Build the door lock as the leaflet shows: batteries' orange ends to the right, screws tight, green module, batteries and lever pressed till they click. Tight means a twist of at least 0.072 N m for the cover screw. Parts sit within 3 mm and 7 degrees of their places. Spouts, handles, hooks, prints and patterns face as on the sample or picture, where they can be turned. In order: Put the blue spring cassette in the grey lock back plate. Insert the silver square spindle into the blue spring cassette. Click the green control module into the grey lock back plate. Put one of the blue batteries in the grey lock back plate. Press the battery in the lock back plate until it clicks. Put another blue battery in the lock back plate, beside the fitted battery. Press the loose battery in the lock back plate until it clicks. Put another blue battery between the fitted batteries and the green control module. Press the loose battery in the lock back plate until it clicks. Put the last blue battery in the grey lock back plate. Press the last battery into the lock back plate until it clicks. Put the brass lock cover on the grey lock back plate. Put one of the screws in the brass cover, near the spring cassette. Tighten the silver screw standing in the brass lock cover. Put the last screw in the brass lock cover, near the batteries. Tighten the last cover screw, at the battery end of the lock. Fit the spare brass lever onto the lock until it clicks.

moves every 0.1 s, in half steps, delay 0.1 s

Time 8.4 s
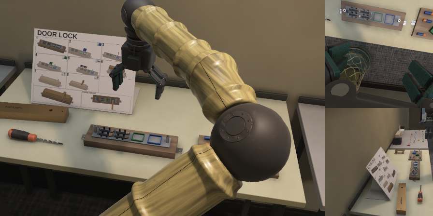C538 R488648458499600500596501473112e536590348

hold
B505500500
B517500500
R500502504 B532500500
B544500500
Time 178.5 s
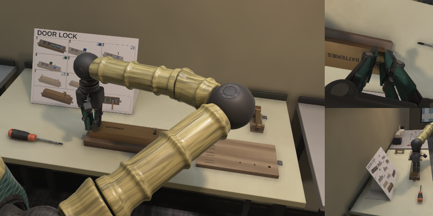C538 R447706488500600498401500515016e548633426

R504500500499442498500e504510500
R500500500500476500500
R497500499500514500500
R496500500500546500500e495492503
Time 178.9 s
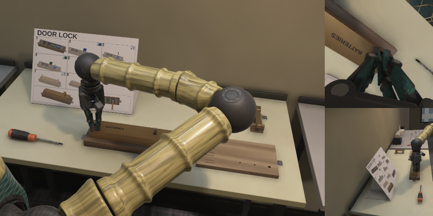C538 R448706488500600498402500482007e549635425

R491500500500572500500
R490500503500590500500e492480502
R490500503500598500500e492482502
R491500504502602499500e492480502
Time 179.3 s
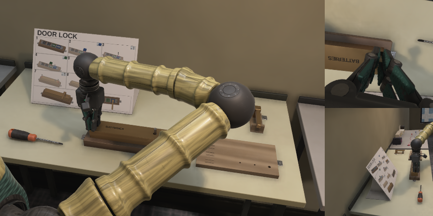C538 R447706489500600498408501539007e547632426

R492500506502602499500e489474501
R493500508501602502500e488474499
R495500509501604502500e488474499
R498500510502604499500e488474499
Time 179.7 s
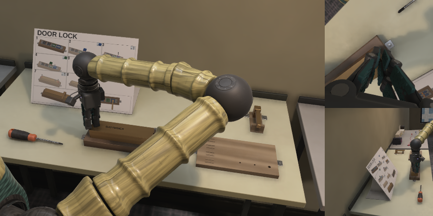C538 R445707490498600498463501593007e545627426

R498500510502604499500e488474499
R500500509502604499500e489474496
R503500510502604499500e488470495
R504500509502604499500e489466492
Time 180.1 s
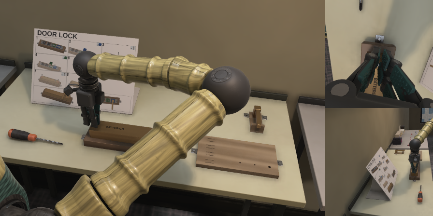C538 R445707492498600500541501591007e542621426

R505500506502602499500e488466493
R507500505502602499500e488468493
R508500503502604499500e487468491
R510500502502604499500
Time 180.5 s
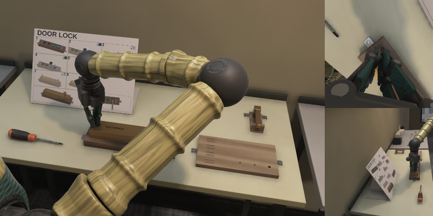C538 R447707494499600501593501536007e540614424

R509500500502604499500e484462490
R508500498502604499500e484466490
R507500496500602500500e481462489
R506500495500602500500e477460489
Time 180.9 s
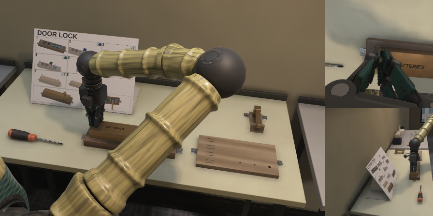C538 R449707494500600502591501458007e536607422

R505500493502604499500e477458489
R505500491502604499500e474458488
R502500490500604500500e468454489
R502500490500606500500e463452489
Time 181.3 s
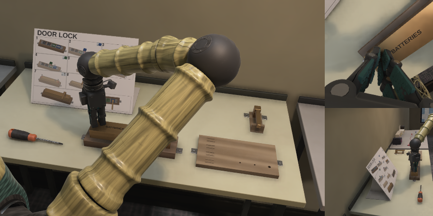C538 R451707492501600501534501406007e531598420

R499500489500600500500e462454492
R498500492500584500500e463456493
R497500495500560500510e456454492
R498498496500528500508e461462493
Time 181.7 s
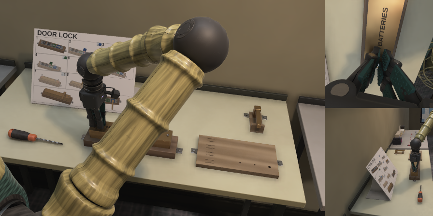C538 R451707490502600499466500406007e523587418

hold
R500500500500500500500
hold
R498498501
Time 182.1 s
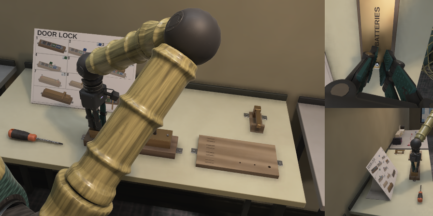C538 R451707490502600499459500409015e518583417

hold
hold
hold
R500500500
R500500500500496500500
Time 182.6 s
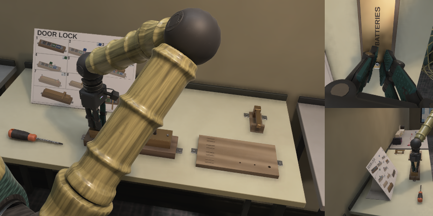C538 R450706490502600499459500409015e518582417

R501500502500474500500
R500500504500446500500
R500502509500418500500e538538508
R499500512500400500500e547552510
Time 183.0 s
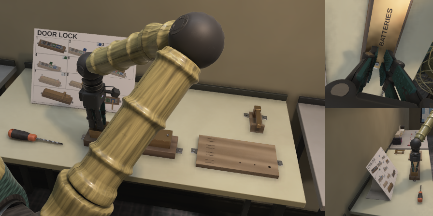C538 R450706491502600500487500401015e520585417

R499500512500396500500e544552512
R495500509499396498500e537548511
R493500508499396498500e532546511
R492502506500396500500e529544510
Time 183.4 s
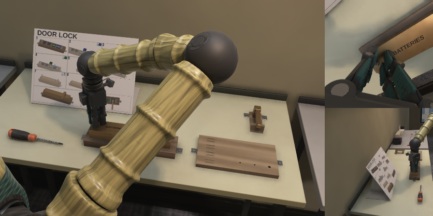C538 R450706493501600501562500422015e529596420

R492500506500396500500e528542511
R490500503500396500500e523540511
R489500501500396500500e520538510
R488500499499396498500e519538511
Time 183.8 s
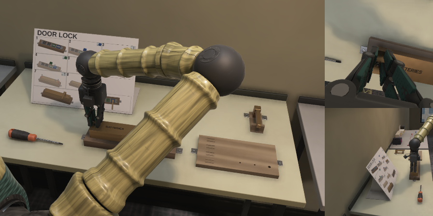C538 R448706494500600502599501490015e535605422

R489502496499396498500e517538512
R491502495500396500500e515534508
R493500495500396500500e514532506
R492500493497396499500e515536508
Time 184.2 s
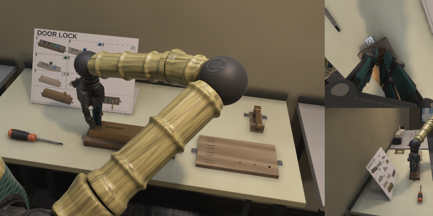C538 R446707493499600501576500564015e539613424

R494500492497396499500e512532507
R496500491500396500500e513528503
R497500490500396500500e514530502
R499500489500396500500e514530502
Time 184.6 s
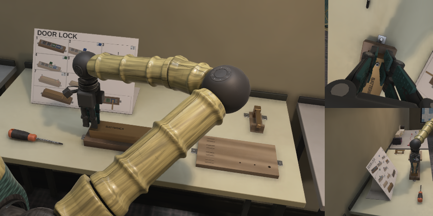C538 R445707491498600500507500600015e542620425

R502500490500396500500e513528500
R505500491499396498500e512526501
R505500491499398498500e512526501
R506500495498400501500e511524499
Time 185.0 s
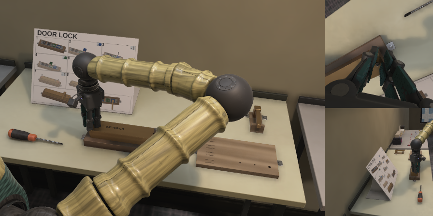C538 R446707489499600499434500575015e545626426

R509502496498400501500e509526500
R507500496500400500500e509526500
R507500496499408498500e509522500
R506500499499422498484
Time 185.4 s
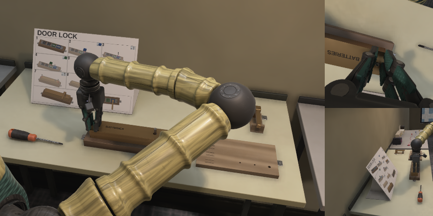C538 R448707488500600498400500509015e548632425

R505500502500448500500
R503500501500478500500
R498500501500514500500
R496500500500548500500e496494502
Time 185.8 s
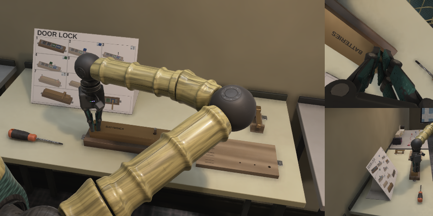C538 R448707488501600498402500479007e548634425

R491500500500574500500
R490500503500590500500e492482502
R490500503502598499500e492482502
R491500504503600501500e491478500
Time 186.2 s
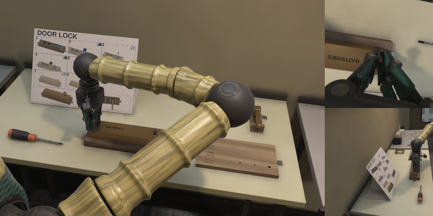C538 R447707489500600498407501537007e547631426

R492500506501598502500e488474499
R493500508500600500500e490472498
R495500509502604499500e489478501
R496500511503604501500e490474498
